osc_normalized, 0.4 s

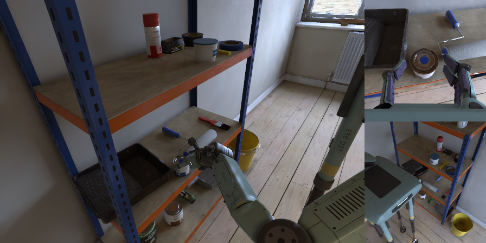R 250 -628 87, -14 -75 -65, -98 18 0, 86. Camera 777 -176 739, -63 -55 -54, -64 77 -4

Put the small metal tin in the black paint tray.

[-0.021, -0.117, -0.168, 0.000, 0.000, 0.000, -0.43]
